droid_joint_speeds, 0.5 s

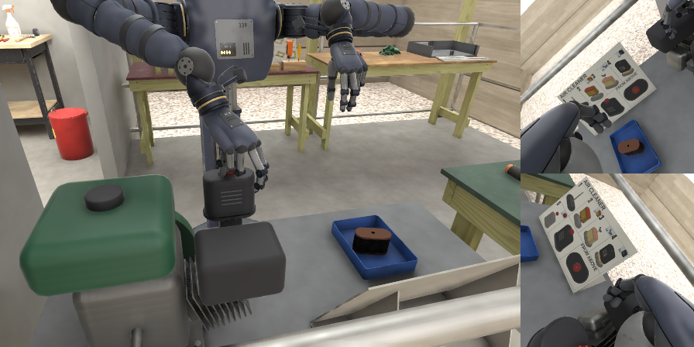R joints 107 36 -122 87 88 -35 28, 646 -151 305, 0 0 -100, 88 47 0, 73, tips 5 2 124, 24 89 125, 7 89 125, -10 40 66, -22 39 60. L joints 93 51 -83 125 62 -82 68, 497 152 389, 0 1 -100, -99 12 0, 72, tips 16 -3 125, 24 -90 126, 7 -90 125, -10 -40 66, -21 -39 59. Torso joints 755. Base. Camera 1203 -331 633, -82 32 -48, 36 93 2

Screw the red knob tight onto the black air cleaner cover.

[0.01, 0.06, -0.01, 0.07, -0.04, 0.00, 0.03, 0.18, 0.016, 0.008, 0.003, 0.000, 0.000, 0.000, 0.000, 0.000, 0.000, 0.000, 0.000, 0.000, 0.000, 0.000, 0.000, 0.00, 0.00, 0.00, 0.00, 0.00, 0.00, 0.00, 0.25, 0.000, 0.000, 0.000, 0.000, 0.000, 0.000, 0.000, 0.000, 0.000, 0.000, 0.000, 0.000, 0.000, 0.000, 0.000, 0.000, 0.000, 0.000, 0.000]
